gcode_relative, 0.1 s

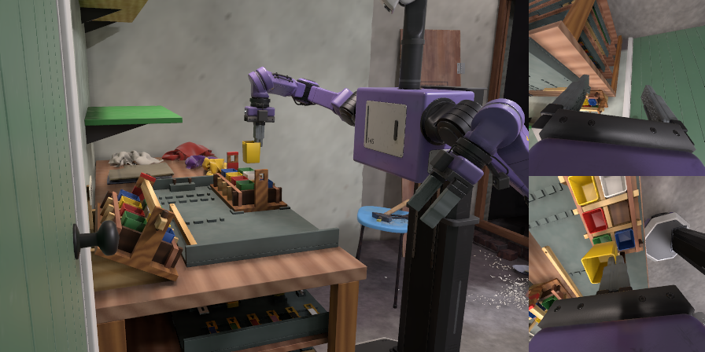R 408 -320 231, 4 1 -100, -100 6 -4, 2. L 339 446 210, 52 -24 -82, 42 91 0, 94. Base. Camera 920 1124 470, -34 -91 -23, -94 35 1

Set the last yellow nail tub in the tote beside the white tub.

T1 G91 G1 X-9.3 Y-15.2 Z-13.1 A-0.1 B0.1 C1.0 S0.0
